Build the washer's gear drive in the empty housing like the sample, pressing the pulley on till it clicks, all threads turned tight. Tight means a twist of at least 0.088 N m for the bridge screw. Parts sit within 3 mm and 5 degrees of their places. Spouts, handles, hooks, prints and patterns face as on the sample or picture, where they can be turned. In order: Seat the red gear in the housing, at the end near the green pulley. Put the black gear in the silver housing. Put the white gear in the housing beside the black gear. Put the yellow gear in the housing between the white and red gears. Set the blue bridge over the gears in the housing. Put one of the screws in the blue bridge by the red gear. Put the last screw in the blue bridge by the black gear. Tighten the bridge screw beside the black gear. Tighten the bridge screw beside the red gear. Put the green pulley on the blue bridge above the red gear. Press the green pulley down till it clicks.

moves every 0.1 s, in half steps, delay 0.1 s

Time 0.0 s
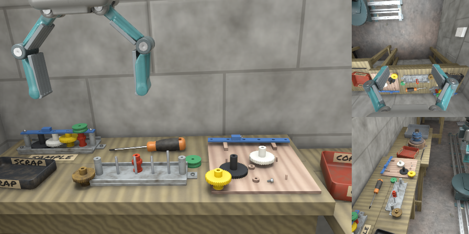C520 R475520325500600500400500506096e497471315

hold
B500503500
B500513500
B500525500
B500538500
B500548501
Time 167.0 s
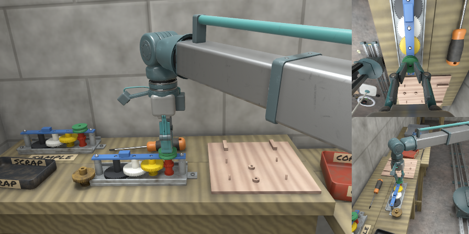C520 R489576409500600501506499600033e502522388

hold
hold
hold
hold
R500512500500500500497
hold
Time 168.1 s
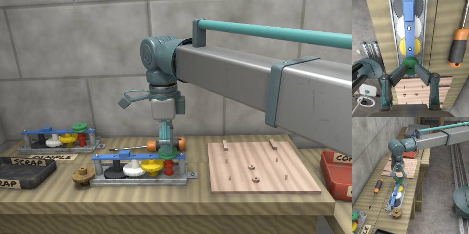C520 R489578409500600501506499600048e503523388

R502518501498500499490
hold
hold
hold
R502520501500500500486
hold
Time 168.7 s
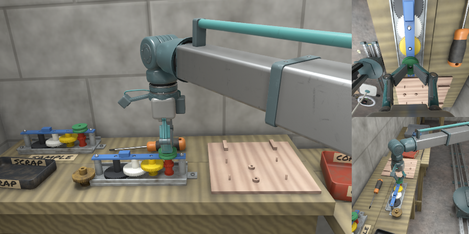C520 R489578409500600500506500600041e503523389

hold
hold
hold
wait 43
R500516500
R500510500
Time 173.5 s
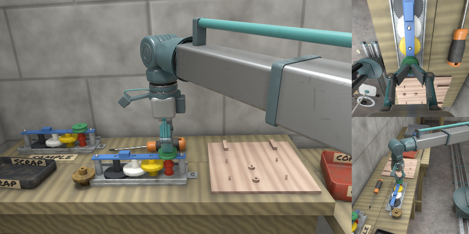C520 R489577409500600501505499600031e503522388

hold
hold
R502510501
hold
hold
R499502502
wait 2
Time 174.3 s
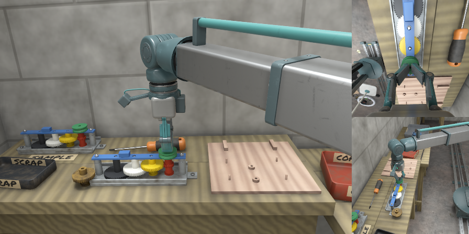C520 R489577409500600500506500600030e503522388

hold
hold
R500500500
hold
hold
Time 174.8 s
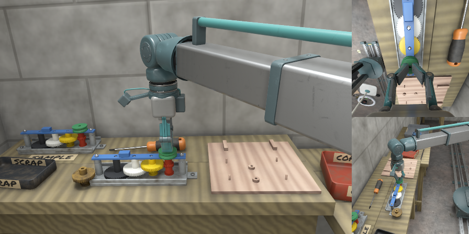C520 R489577409500600500506500600031e503522388

hold
hold
R499504502500500500527
hold
hold
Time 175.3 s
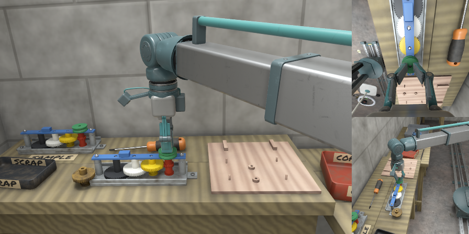C520 R489577409500600500506500600032e503521388

R500504500
hold
hold
R500496500
R500484500
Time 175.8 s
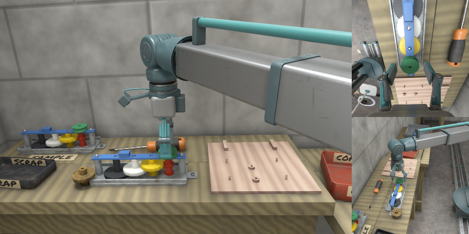C520 R489577409500600500506500600066e503522388

R500466500
R500438500
R500416500
R500406500
R500408500
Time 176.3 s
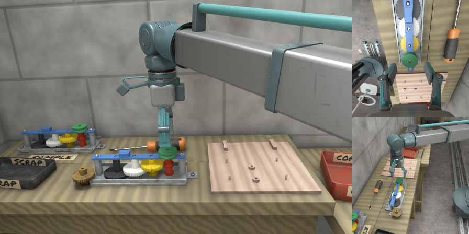C520 R489569409500600500506500600066e503514388

R500426500
R500446500
R500470500
hold
hold
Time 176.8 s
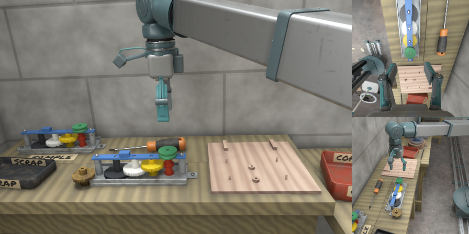C520 R489554409500600500506500600066e503501389

hold
hold
hold
hold
hold
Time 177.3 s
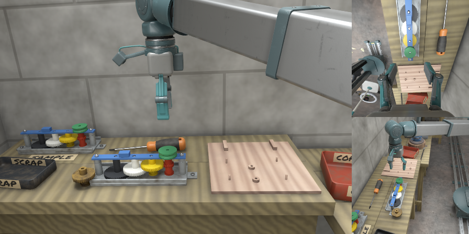C520 R489553409500600500506500600066e502501389

hold
hold
hold
hold
hold
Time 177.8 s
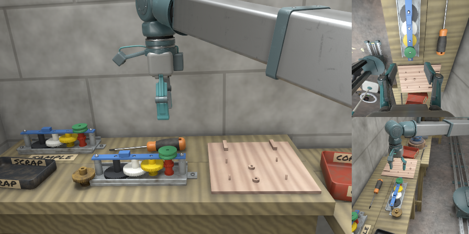C520 R489553409500600500506500600066e502501389

done
